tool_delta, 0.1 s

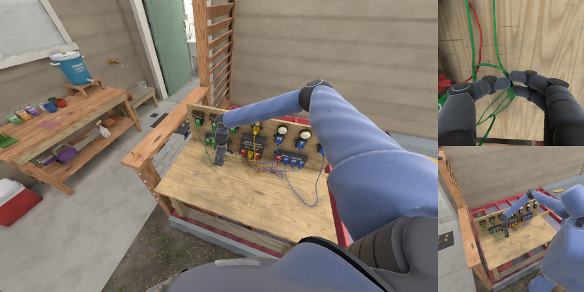R 12 839 653, -1 100 5, -38 4 -92, 1, tips 0 -13 158, 15 6 160, -15 15 160. Camera 923, 0 72 69, 100 0 0

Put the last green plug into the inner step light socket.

R503488469500501535499t500511493i500490494m500490495
